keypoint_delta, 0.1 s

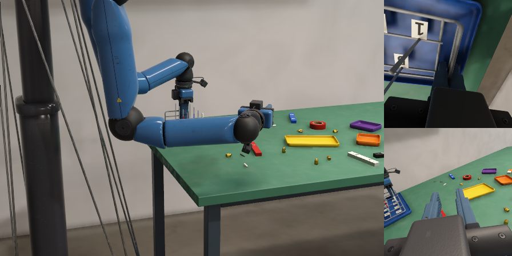R 212 421 1669, 32 -1 95, 95 0 -32, 28. L -37 584 2184, -3 100 4, -30 -5 95, 8. Base. Camera 612, 0 28 96, 100 0 0

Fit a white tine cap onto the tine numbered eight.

R500500500 L500511500502500492497499507 B500500500
